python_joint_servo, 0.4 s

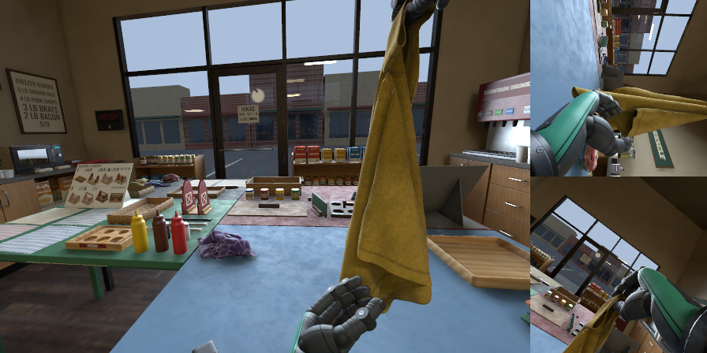R joints 133 43 -58 100 50 -75 47, 564 -131 575, 81 12 -57, 56 8 82, 0, tips 15 43 122, 21 55 125, 4 54 124, -13 51 121, -28 52 109. L joints 41 30 -54 127 140 30 20, 493 -76 212, 23 -79 57, -95 -5 31, 51, tips 15 -14 124, 21 -80 126, 4 -80 125, -13 -80 121, -28 -83 110. Torso joints 141. Base. Head 8 -4. Camera 217 12 432, 97 14 -19, 13 -99 -4
right.servo_j([2.320, 0.743, -1.004, 1.753, 0.869, -1.303, 0.823])
right.gripper.move(0.000)
right.move_thumb(0.015, 0.043, 0.122)
right.move_index(0.021, 0.055, 0.125)
right.move_middle(0.004, 0.054, 0.124)
right.move_ring(-0.013, 0.051, 0.121)
right.move_little(-0.028, 0.052, 0.109)
left.servo_j([0.718, 0.522, -0.946, 2.223, 2.440, 0.520, 0.343])
left.gripper.move(0.051)
left.move_thumb(0.015, -0.014, 0.124)
left.move_index(0.021, -0.080, 0.126)
left.move_middle(0.004, -0.080, 0.125)
left.move_ring(-0.013, -0.080, 0.121)
left.move_little(-0.028, -0.083, 0.110)
torso.move(0.141)
base.move(0.000, 0.000, 0.000)
head.move(0.139, -0.072)

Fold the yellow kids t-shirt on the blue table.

right.move_thumb(0.017, 0.057, 0.116)
right.move_index(0.020, 0.046, 0.122)
right.move_middle(0.004, 0.052, 0.123)
right.move_ring(-0.013, 0.051, 0.122)
left.servo_j([0.815, 0.484, -0.975, 2.202, 2.528, 0.575, 0.296])
left.gripper.move(0.049)
left.move_thumb(0.015, -0.015, 0.124)
left.move_ring(-0.013, -0.079, 0.121)
left.move_little(-0.028, -0.082, 0.110)
